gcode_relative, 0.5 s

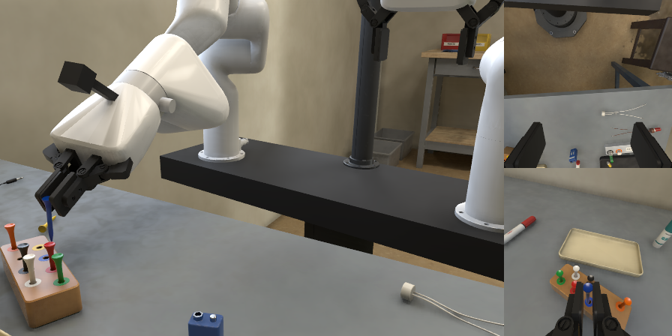R 677 -7 103, 85 23 -48, 32 -94 12, 10. L 350 259 244, 1 0 -100, -5 100 0, 89. Camera 905 435 273, -75 -59 -31, -62 79 0

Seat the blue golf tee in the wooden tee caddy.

T1 G91 G1 X5.4 Y-5.6 Z-3.2 A5.5 B0.1 C-2.5 S0.0
